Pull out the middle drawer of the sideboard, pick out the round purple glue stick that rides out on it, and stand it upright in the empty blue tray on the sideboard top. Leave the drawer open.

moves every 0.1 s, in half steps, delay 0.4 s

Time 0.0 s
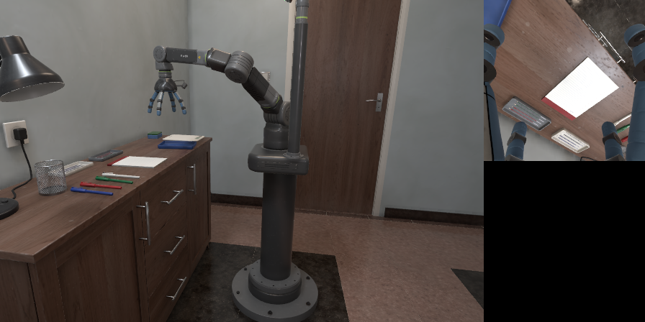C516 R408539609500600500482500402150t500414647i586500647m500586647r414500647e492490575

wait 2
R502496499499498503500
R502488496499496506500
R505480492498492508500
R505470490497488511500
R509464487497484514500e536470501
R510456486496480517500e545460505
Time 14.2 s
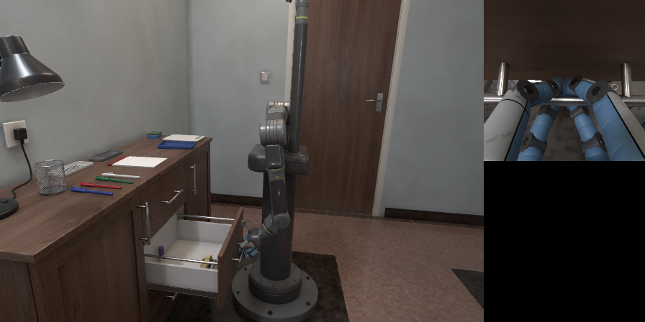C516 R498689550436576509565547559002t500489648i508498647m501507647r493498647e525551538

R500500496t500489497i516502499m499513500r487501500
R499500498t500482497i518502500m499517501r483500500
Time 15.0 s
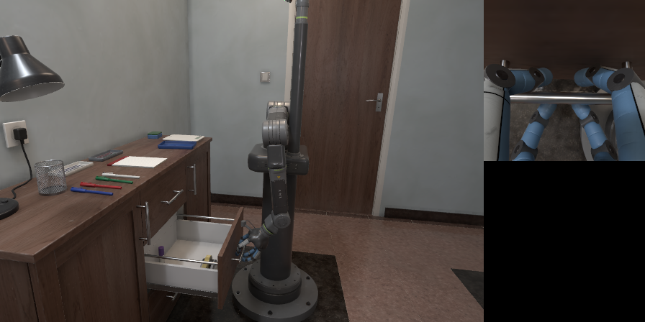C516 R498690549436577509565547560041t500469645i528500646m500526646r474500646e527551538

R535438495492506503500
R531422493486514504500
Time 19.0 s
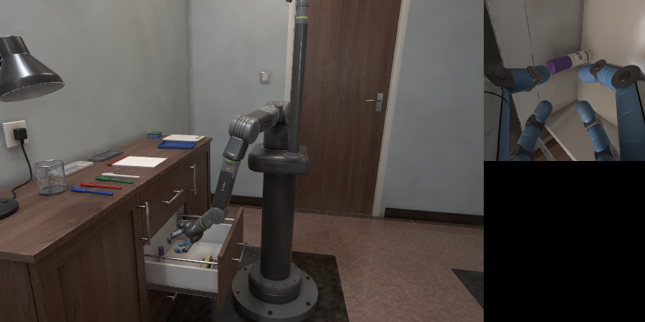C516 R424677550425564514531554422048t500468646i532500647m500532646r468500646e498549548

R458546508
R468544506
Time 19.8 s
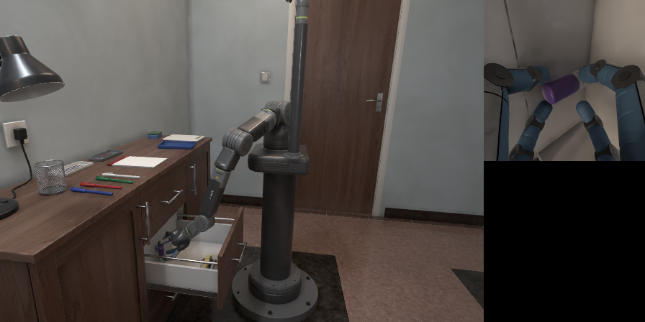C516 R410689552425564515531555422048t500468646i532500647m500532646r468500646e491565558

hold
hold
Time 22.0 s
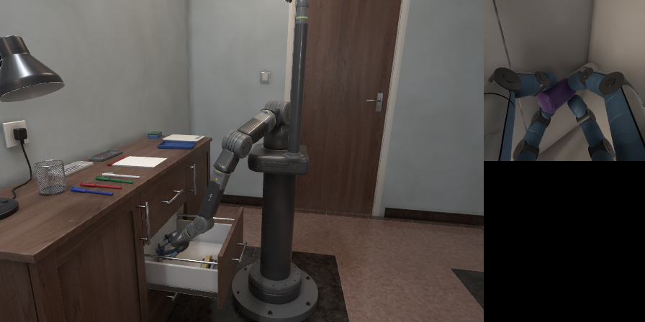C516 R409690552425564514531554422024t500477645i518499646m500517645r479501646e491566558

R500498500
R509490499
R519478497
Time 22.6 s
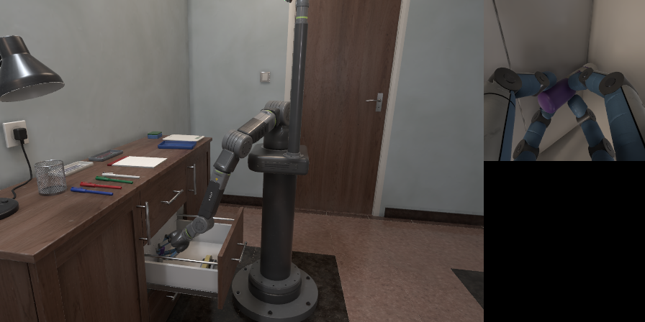C516 R409690552425564514532554422024t500477645i518499646m500517645r479501645e491566558

R597442482
R604428482
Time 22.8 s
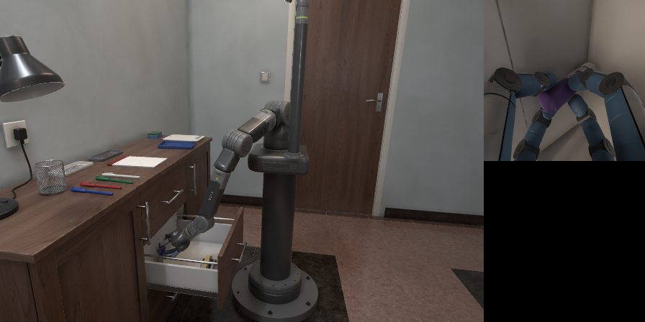C516 R410689552425564514531554422023t500477645i517499645m501516645r480502645e491565557

R603412483499500498500i485502492r517495492
R586394486
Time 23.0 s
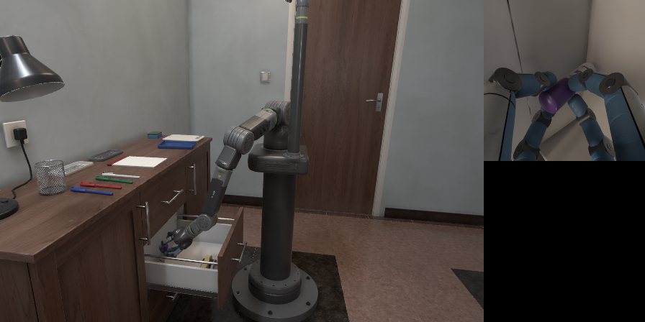C516 R414685551425564514531554422023t500477645i517500645m500516645r480501645e493560554

R567378491501500497500
R545366496500502496500e535360499
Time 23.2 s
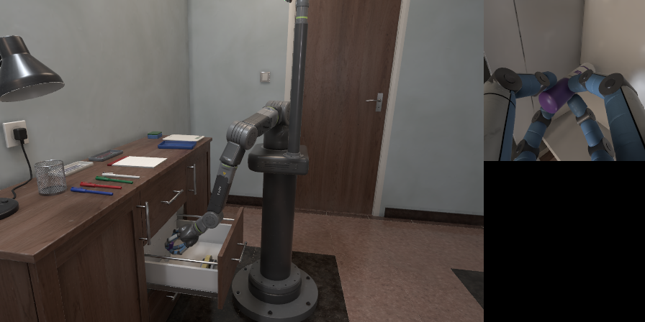C516 R424680549425564514532554422023t500478645i516500645m500516645r480501645e499550548

R527360502
R515356505500502496500
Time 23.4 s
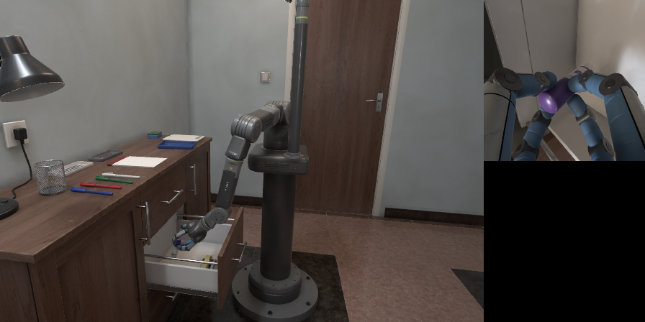C516 R432672548425565514532554422023t500477645i516500645m500516645r480501645e503541545

R510356505500500496500
R509356506501500494500
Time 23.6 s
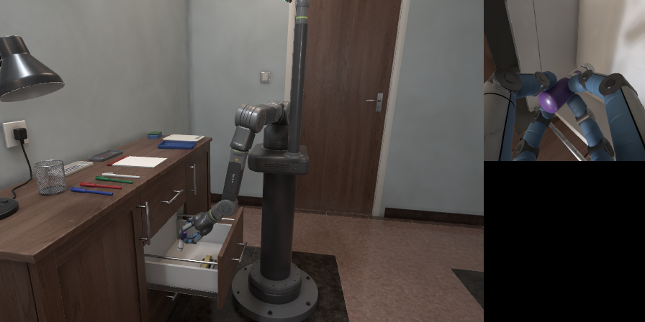C516 R437665547425565513532553422023t500477645i516500645m500516645r479501645e504535544

R506356510500500496500
R504356514500500496500
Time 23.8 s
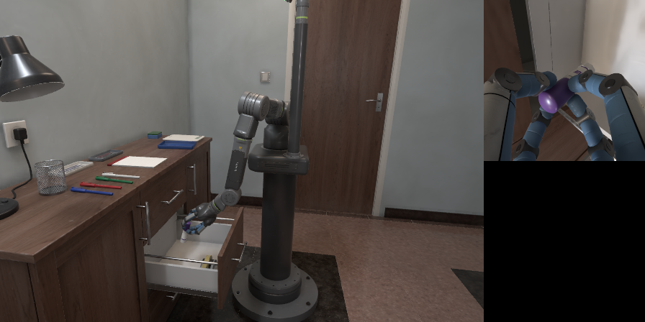C516 R440654547426566513533553422023t500477645i516500645m500516645r479501645e507523545

R502356518500500496500t500511495i486501493m500489494r517495492
R501358521500502496500
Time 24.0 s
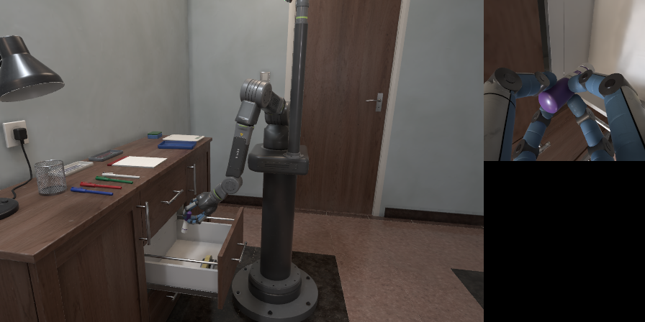C516 R441639547427567513534552422023t500477645i516500645m500516645r479501645e510505550

R499358524500502496500
R496360528500500496500
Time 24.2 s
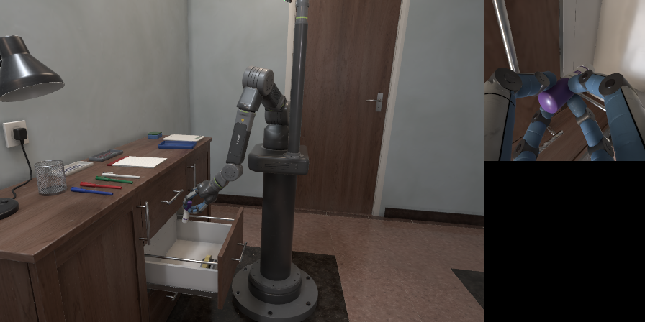C516 R442627548428568513535551422023t500477645i516500645m500516645r479501645e512494556

R494360532500500496500
R492360536
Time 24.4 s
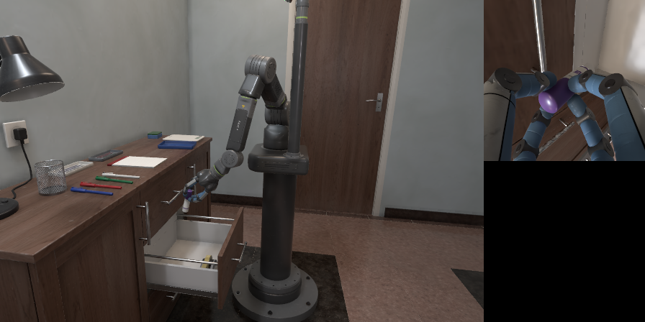C516 R442615550429569513536551421023t500477645i516500645m500516645r479501645e515484564

R489362540501500497500
R489366550501500497500
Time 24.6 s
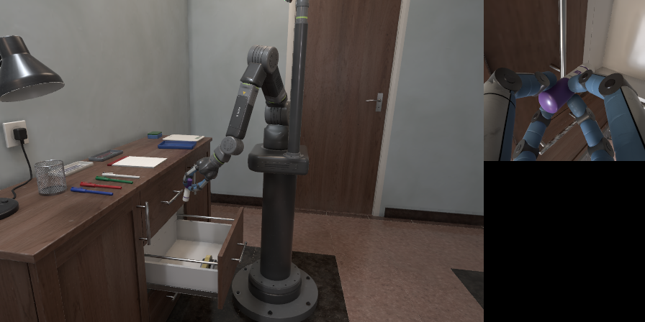C516 R442603552430570513536550421023t500477645i516500645m500516645r479501645e518475573

R483372560500500496500i486500493m499489495r517494492
R478386578500500496500
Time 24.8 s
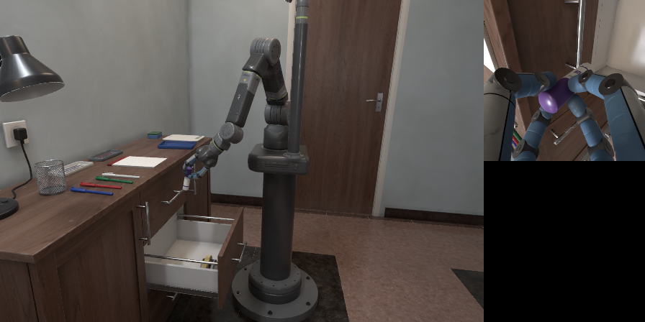C516 R442592554431571512537549421023t500477645i516500645m500516645r479501645e521468584

R471402596
R464426612501500497500
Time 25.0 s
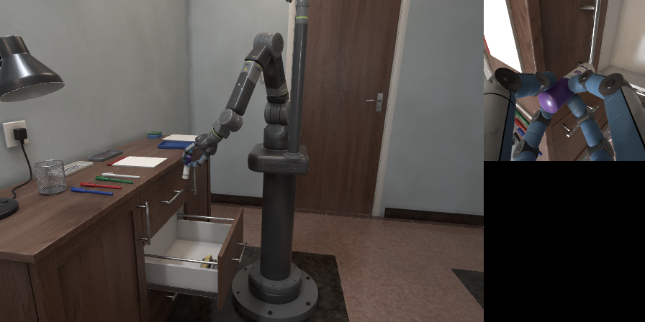C516 R441583557431572512537549421023t500477645i516500645m500516645r479501645e523465589

R460446624501500497500
R457470631
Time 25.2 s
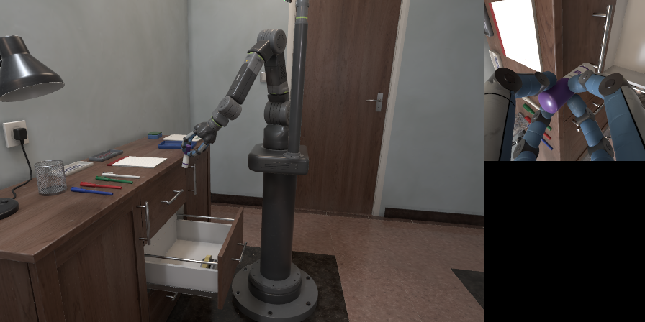C516 R440570563432573512538548421023t500477645i516500645m500516645r479500645e530460604

R456484636501502497500
R456494636
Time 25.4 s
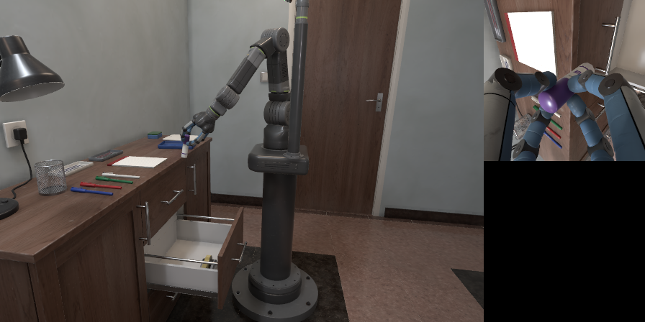C516 R438563568433573512538547421022t500477645i516500645m499516645r479500646e532459609

R456498636t500512494m500490495r518494491
R456500636
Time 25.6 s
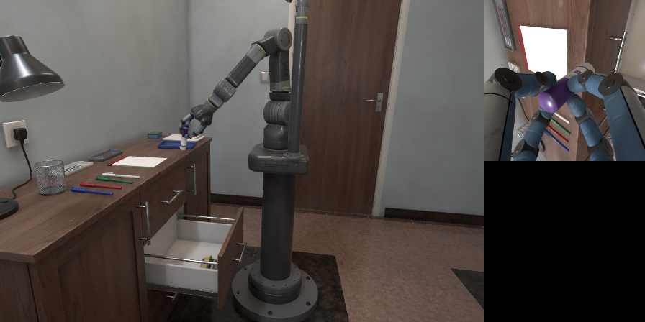C516 R435558578434574512539547421022t500477645i516500645m499516645r479500646e535458616

R454500637501500497500
R456498634
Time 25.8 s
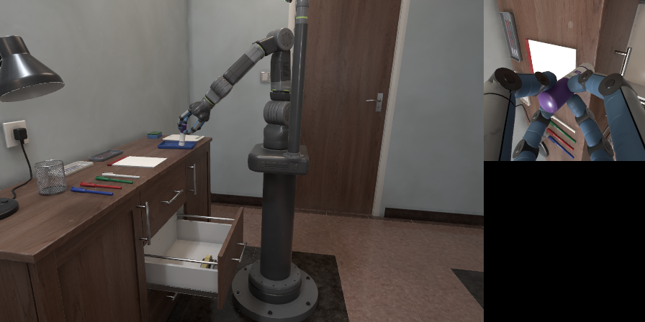C516 R431557589434574512539547421022t500477645i516500645m499516645r479500646e538458620

R458498625
R464498605
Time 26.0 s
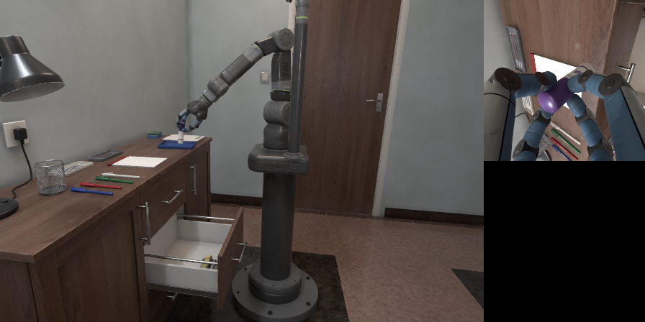C516 R428556601435575512539547420022t500477645i516500645m499516645r479500646e539458621

R473500581
R479498560
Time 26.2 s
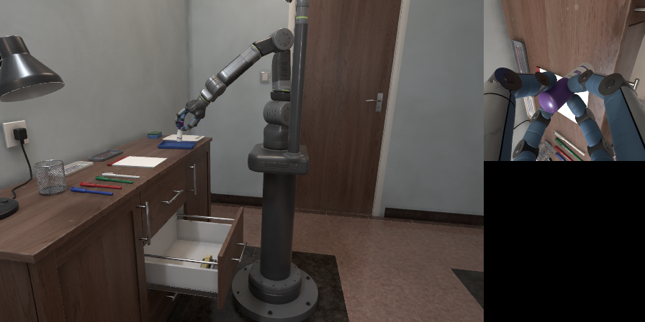C516 R423557615436575512539546420022t500477645i516500645m499516645r479500646e537458622

R484500550
R483498548
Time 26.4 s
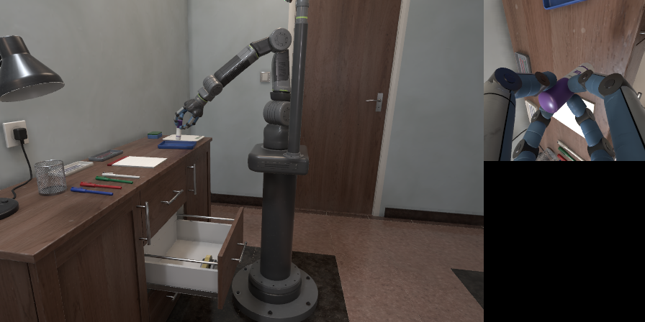C516 R420556623436576512539546420022t500477645i516500645m499516645r479500646e537458622

R483500548
R482500554
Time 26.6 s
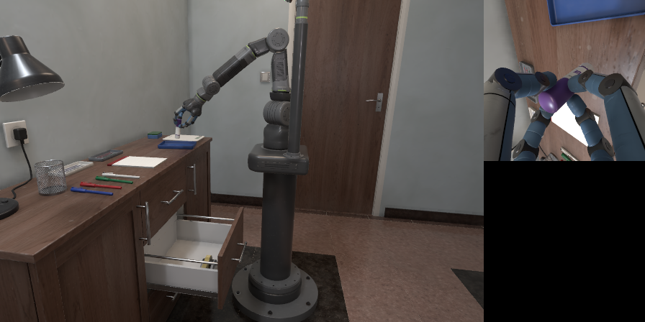C516 R417556631436576512539546420022t500477645i516500645m499516645r479500646e534458621

R480500558499500498500
R479500560e461506480
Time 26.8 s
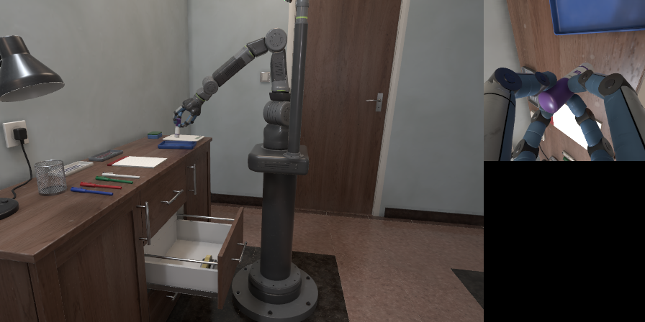C516 R416556635436576512539546420022t500477645i516500645m499516645r479500646e532459620

R479500560t499512494i487499494m500491496
R482502551
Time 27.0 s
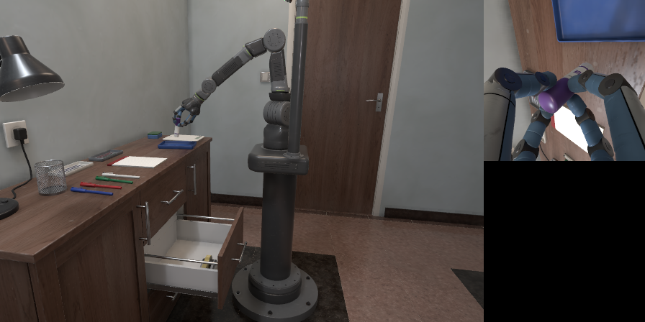C516 R415556639436576512539546421022t500477645i516500645m499516645r479500646e530459618

R485504540
R490508532
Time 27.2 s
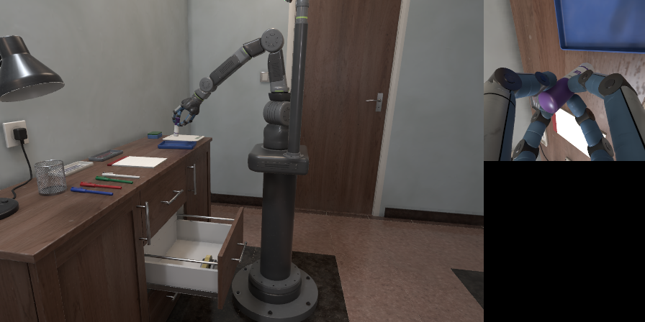C516 R414556643436576513539546420022t500477645i516500645m499516645r479500646e529459618

R490508530
R491508531501500497500
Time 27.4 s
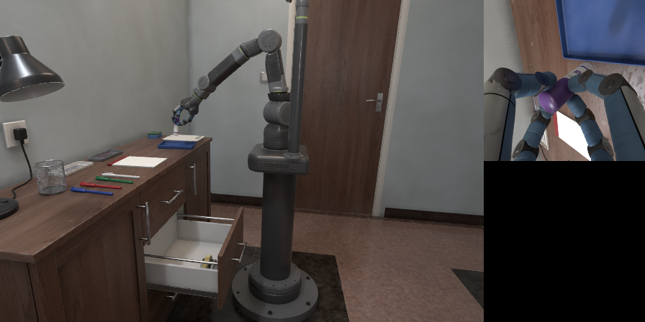C516 R412556648437577512540545420022t500477645i516500645m499516645r479500646e525460616

R490510530
R490520530
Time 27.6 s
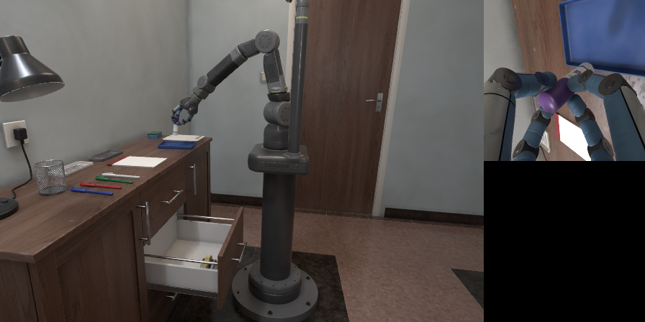C516 R411557652437576512540545420022t500477645i516500645m500516645r479500646e523460616

R490534530499500498500t499512494m500492496
R493538526499500498500t499513494
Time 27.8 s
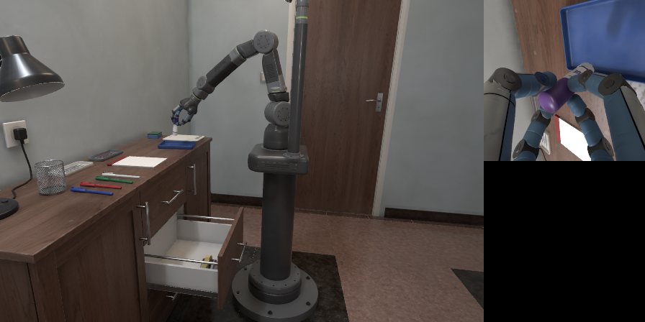C516 R410558655437577512540546420022t500477645i516500645m500516645r479500646e521460620

R495540518t499513494
R497530507499500498500t499512494
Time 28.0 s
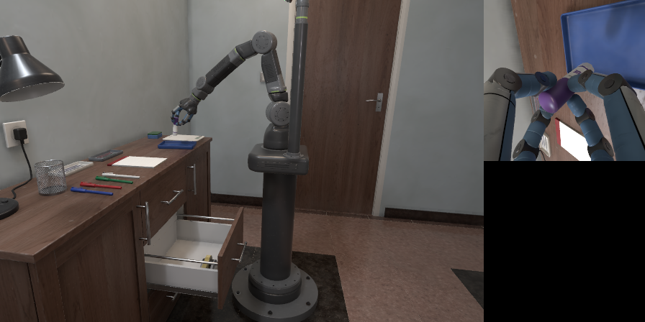C516 R409558657437577512540545420022t500477645i516500645m500516645r479500646e520461620

R499520503t499512494r519493491
R500508500
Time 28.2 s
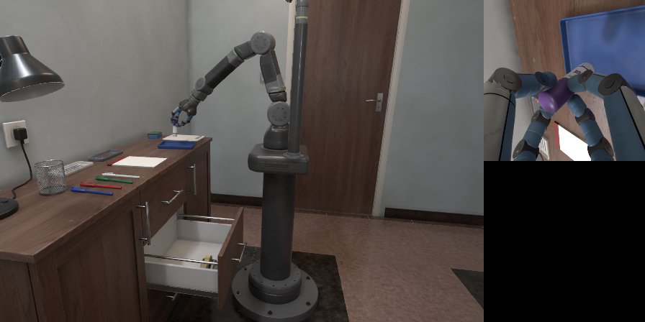C516 R408560659438577512540545420022t500477645i516500645m500516645r479500646e518461623

hold
hold
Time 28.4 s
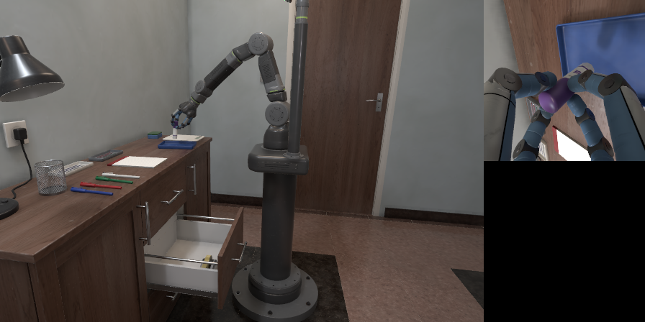C516 R408564661438578512541545420022t500478645i516500645m500516645r479500646e516463628

hold
R500504500501500497500
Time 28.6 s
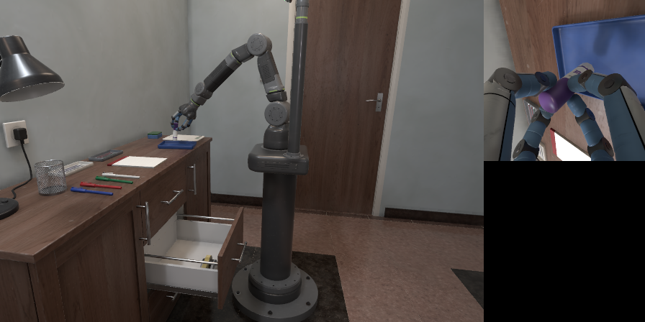C516 R408566661439578512541544420022t500477645i516500645m500516645r479500646e515463629

R500508500501500494500
R500512500502500492500e489504502
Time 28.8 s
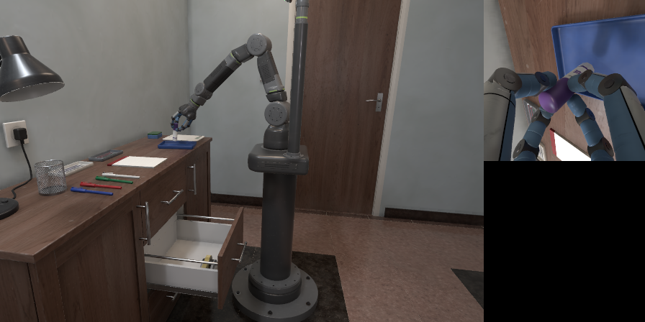C516 R408566661439578512541544420022t500477645i516500645m500516645r479500646e515463629

R500512500502500492500
R500512500501500490500
R498510501
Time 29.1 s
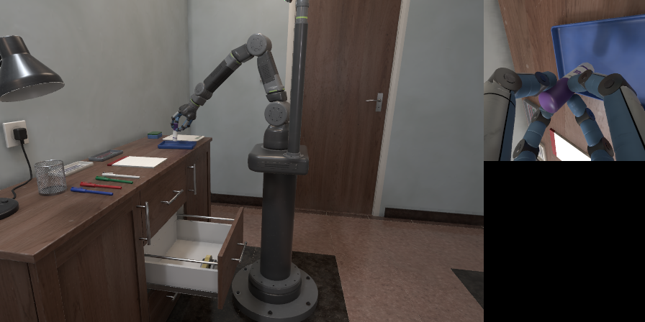C516 R408566661439578512541544420022t500477645i516500645m500516645r479500646e515463629

R499512498501500490500
R500512500
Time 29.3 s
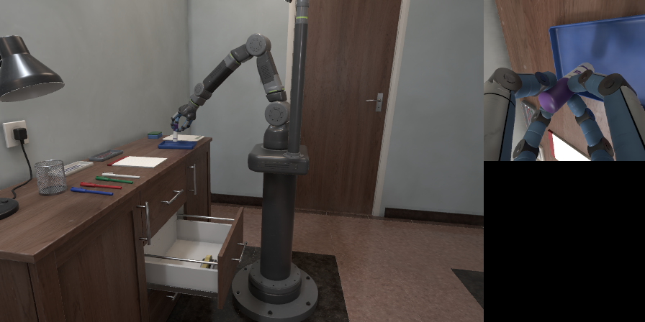C516 R408567661441580512542543420022t500477645i516500645m500516645r479500646e514463628

R499514498
R498512501501500497500
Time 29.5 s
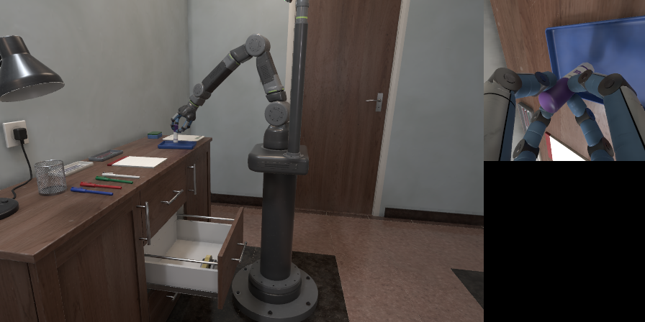C516 R408568662443581512543543420022t500477645i516500645m500516645r479500646e513464629

R500512500
R500512500t499513494i488500494m500493497r518492490
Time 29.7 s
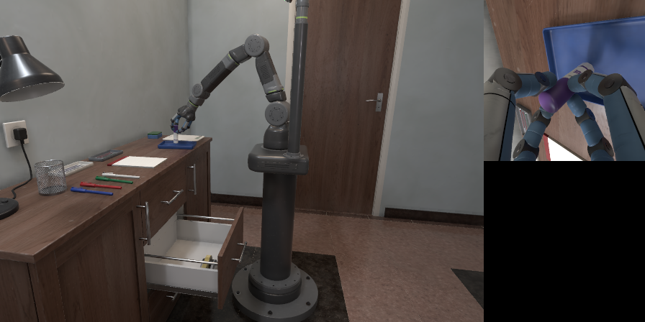C516 R408569662444582512544542421022t500477645i516500645m500516645r479500646e512464628

R500514500e497504514
R500514500t499512494
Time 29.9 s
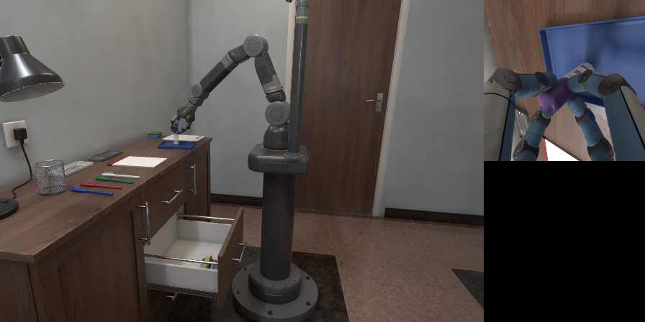C516 R408571661446583513545541421022t500477645i516500645m500516645r479500646e510465628

R500512500
R500512500
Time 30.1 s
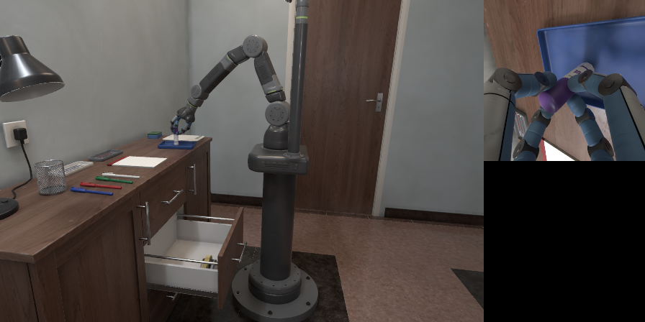C516 R408572661447584513545541421022t500477645i516500645m500516645r479500646e510465628

R502514499
R500500500
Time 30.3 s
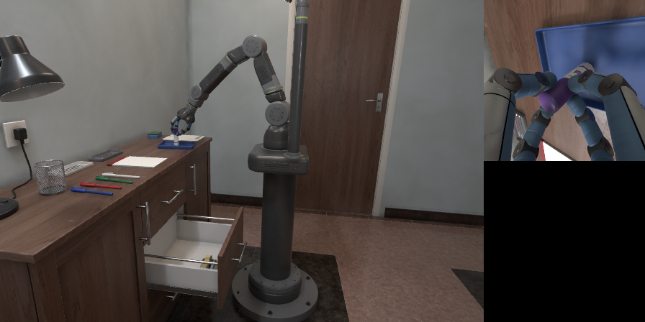C516 R408573661447584513545541421023t500478645i516500645m500516645r480500645e510465629

R502498499
hold
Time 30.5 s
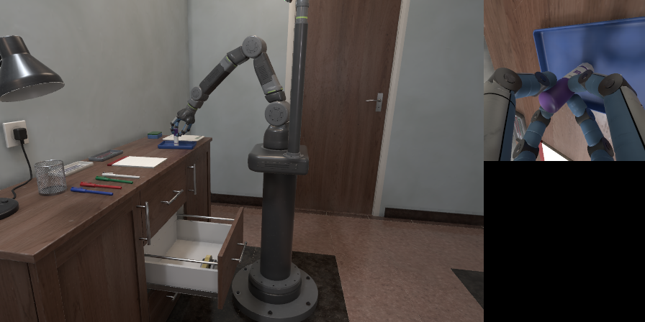C516 R408574662447584513545541421023t500477645i516500645m499516645r479500645e509465630

hold
hold
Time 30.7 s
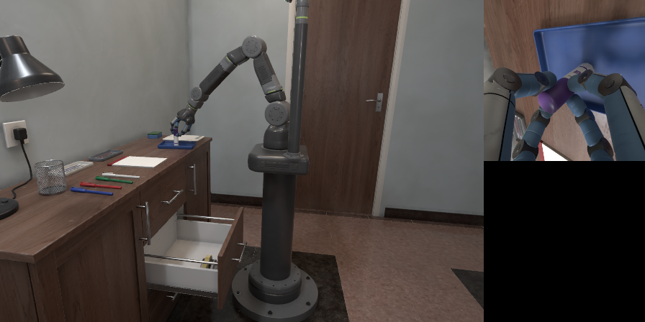C516 R407574662446583513545541421022t500477645i516500645m499515645r479499645e509465630

hold
Rt499507497i494499497m500497498r511497495
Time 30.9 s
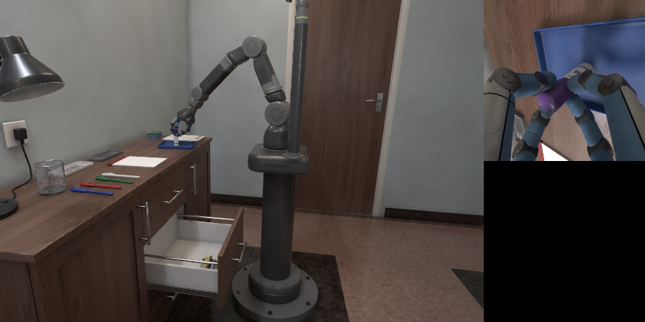C516 R408574661447584513545541421023t500477645i516500645m499516645r479499645e509465630

Rt500501500i499500500m500499500r501500500
Rt500499500i501500500m500501500r499500500
Rt500498500i501500500m500501500r499499500
Ri502500500m500502500r499499500
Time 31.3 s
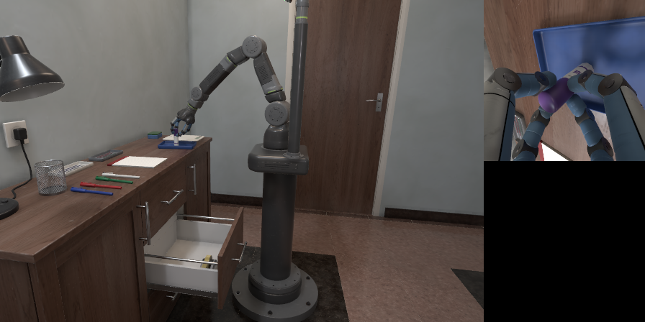C516 R408574661447584513545541421023t500477645i516500645m499516645r479499645e510465630

Rt500498500i503500500m500503500r498499500
Rt500491500i513500500m500513500r491499500
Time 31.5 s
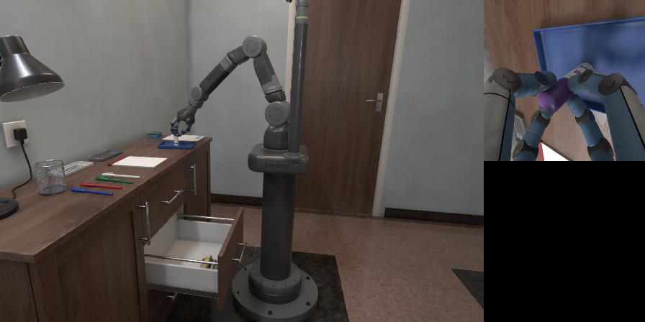C516 R408574661447584513545541421024t500476646i517500646m499517646r478500646e510465630

Rt500487500i516500501m501516501r488500500
Rt500491501m501514501
